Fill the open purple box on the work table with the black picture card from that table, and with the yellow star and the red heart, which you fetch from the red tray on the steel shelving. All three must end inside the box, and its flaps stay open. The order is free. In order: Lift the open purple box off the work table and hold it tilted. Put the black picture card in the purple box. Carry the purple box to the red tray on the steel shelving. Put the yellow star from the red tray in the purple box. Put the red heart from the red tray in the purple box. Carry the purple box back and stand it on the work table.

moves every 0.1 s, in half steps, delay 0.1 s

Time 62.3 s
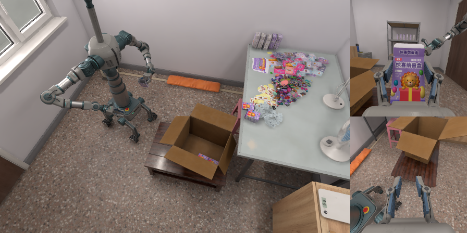C556 R376850489582557505506500400036e262780478 L417839569477474406403500523071e404837695

B500497498
B500497498
hold
B501499499
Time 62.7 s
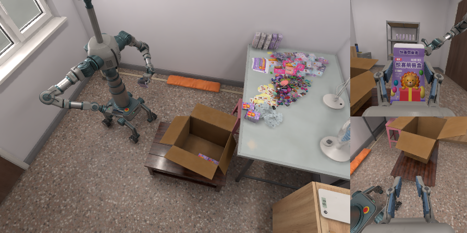C556 R375850488582557504505500400036e261780478 L416838568477474406403500524071e404837694

B501499499
hold
B500499500
hold
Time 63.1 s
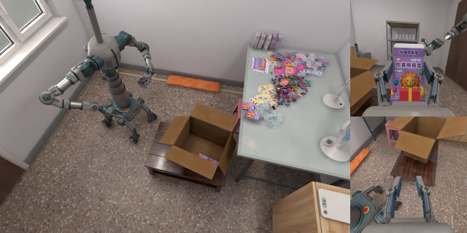C556 R375850488582557504505500400036e261780477 L416838567477474406403500524071e404837693

B500498499
hold
hold
hold
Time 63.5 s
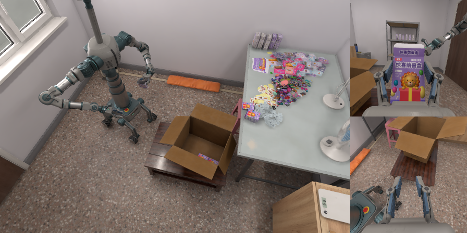C556 R374850487582557504505500400036e261780477 L415838566477474406403500524071e404837692

B500499499
hold
B500498499
hold
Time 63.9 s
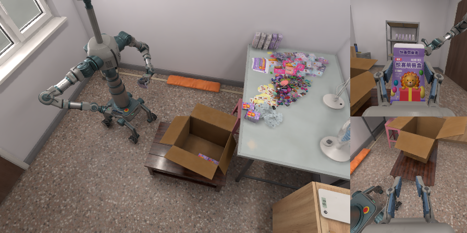C556 R374850487582557504504500400036e260780477 L415838566476474406403500525071e404837692

B501498499
B501498498
B501497498
B500497498
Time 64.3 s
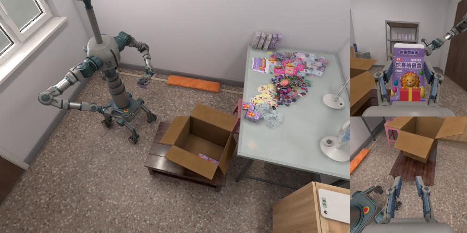C556 R373850486582557503504500400036e259780476 L415839565476474407403500525071e404837691

B500496498
B500496498
B501496498
B501496497
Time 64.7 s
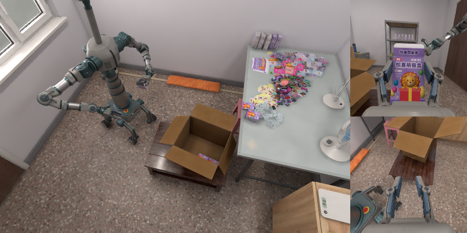C556 R371850484582557503503500400036e258780475 L414838563475474407403500526071e404837689

B501496497
B501496497
B501495497
B501495497
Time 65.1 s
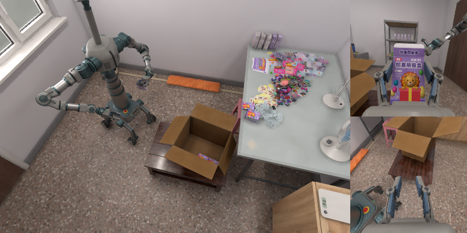C556 R370850482582557502502500400036e256780474 L413838560474474407404500526071e404837686

B501495497
B501495497
B500494497
B500494497
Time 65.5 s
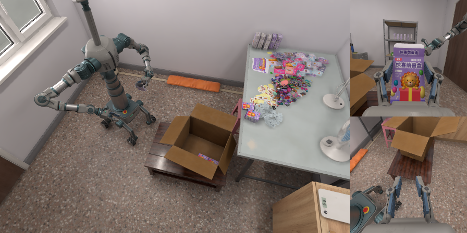C556 R368850480582557501502500400036e254780473 L412839558474474407404500527071e404837684

B501495497
B501495496
B501495496
B501494497
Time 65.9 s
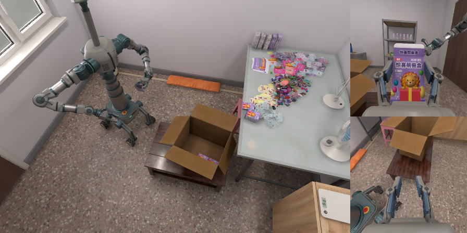C556 R366850477582557500500500400036e252780472 L410839555473474407404500528071e404837681

B501494497
B501495497
B501495497
B501495497
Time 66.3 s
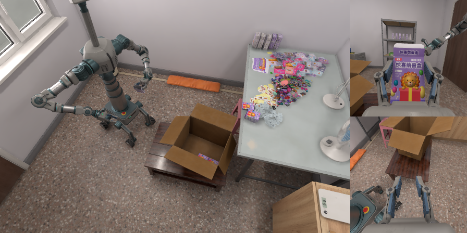C556 R364850475582557500500500400036e250780470 L409838552472474408404500529071e404837678

B501495497
B501495497
B501495497
B500496497
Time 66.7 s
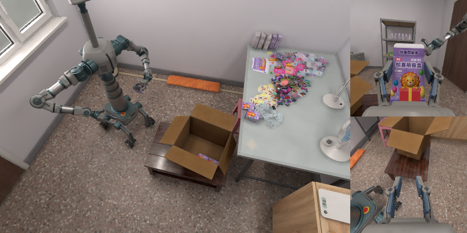C556 R362850472582557499499500400036e248780469 L408838549471474408405500530071e404837675

B500496497
B501496498
B501497498
B500497498
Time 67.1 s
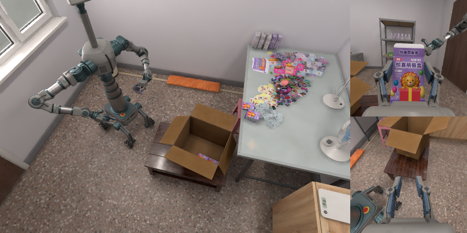C556 R360850471582557498498500400036e246780468 L407838547470474408405500531071e403837673

B500497498
B501497498
hold
B500498499
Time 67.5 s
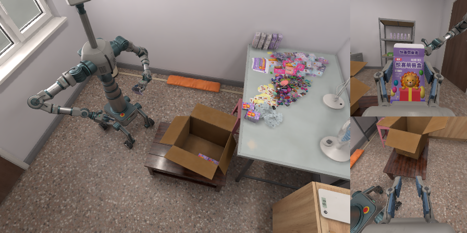C556 R359850470582557498497500400036e245780468 L406838546470474408405500531071e403837672

hold
B500498499
hold
hold
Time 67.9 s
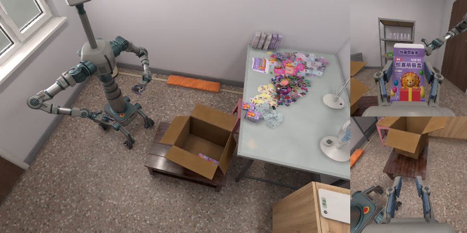C556 R358850469582557498497500400036e244780467 L405838545470474408405500532071e403837671

hold
B501498498
B501495497
B501492496
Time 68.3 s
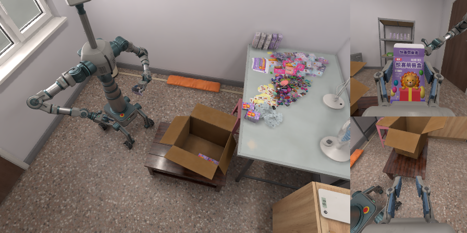C556 R358850468582557497497500400036e243780467 L405839544469474409405500532071e403837670

B501492495
B501494496
hold
B501499500
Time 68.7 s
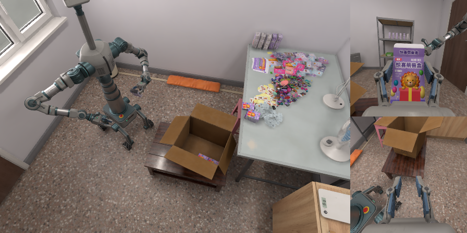C556 R355850465582557497496500400036e241780465 L403838540468474409406500533071e403837667

hold
B500500499
B500499499
hold
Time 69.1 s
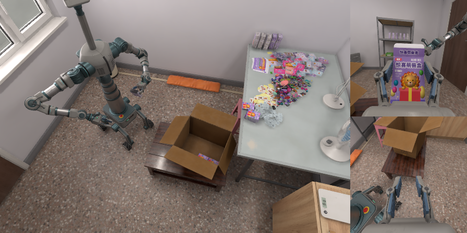C556 R355850465582557496496500400036e241780465 L403839541468474409406500533071e403837667

B500498499
B500497498
B500497498
B501497498
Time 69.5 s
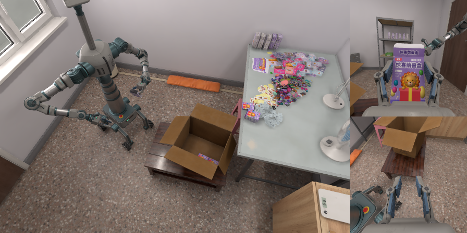C556 R354850464582557496495500400036e240780465 L403838539468474409406500533071e403837666

B501497498
B501496498
B500496498
B500496497
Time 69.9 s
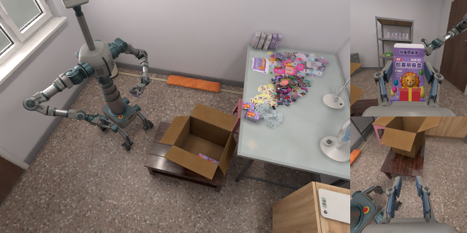C556 R353850463582557496494500400036e238780464 L402839537467474409406500534071e403837664

B501496497
B501495497
B501495497
B501495497
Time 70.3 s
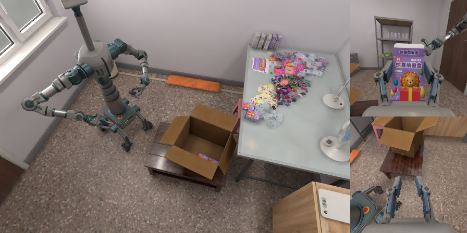C556 R351850461582557495494500400036e236780463 L400839535466474410406500535071e403837661

B501495497
B501495497
B501495497
B501495497
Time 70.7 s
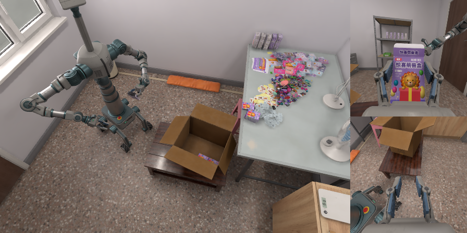C556 R348850459582557494493500400036e234780462 L399838532466474410407500536071e402837659

B501495497
B501494497
B501494496
B500495496
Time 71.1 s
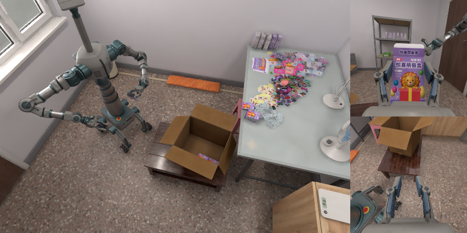C556 R346850456582557493492500400036e232780461 L397838529465474410407500537071e402837656

B500495497
B501494497
B501495497
B501495497
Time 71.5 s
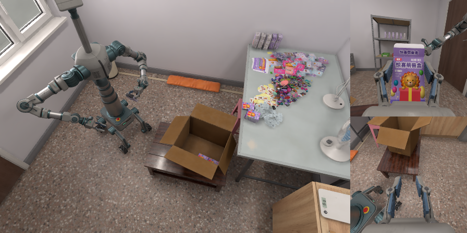C556 R344850454582557492491500400036e230780460 L396839527464474411407500538071e402837653

B501495497
B501495497
B501496497
B501496497
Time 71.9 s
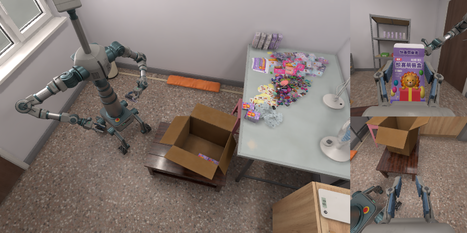C556 R342850452582557492490500401036e228780459 L394838524463474411408500538071e401837651

B501496497
B500496498
B500496498
B501496498
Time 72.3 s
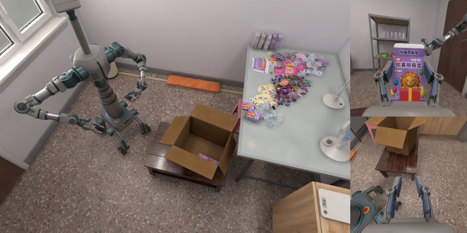C556 R340850451581557491489500401036e226780458 L393838522462474411408500539071e401837649

B501497498
B500497498
B500498498
B500498499
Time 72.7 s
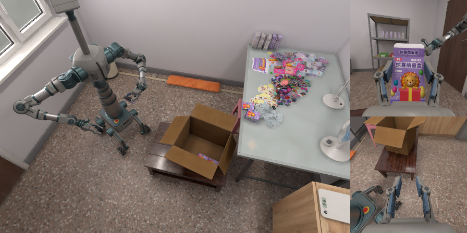C556 R338850449581557491489500401036e225780458 L392838521462474411408500540071e401837647

B500498499
hold
B501499499
hold
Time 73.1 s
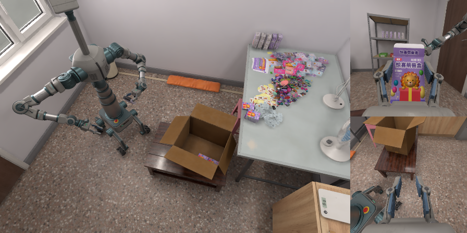C556 R338850449581557490488500401036e224780457 L392838520462474411408500540071e401837646

hold
B500498499
B500496497
B501493496
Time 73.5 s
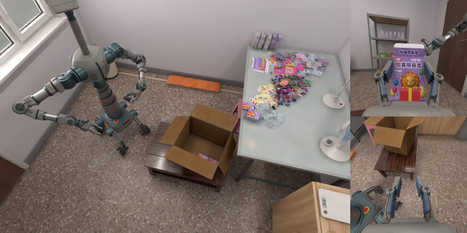C556 R337850448581557490488500401036e223780457 L391838519461474412408500540071e401837645

B501493496
B501494497
hold
hold
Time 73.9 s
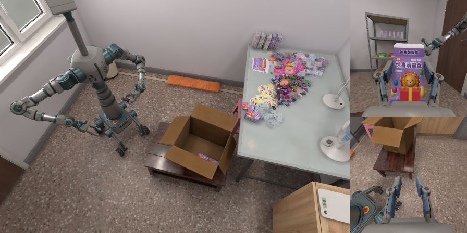C556 R334850445581557489487500401036e221780456 L389838516460474412409500541071e400837642

hold
B500500499
B500499499
B501498499
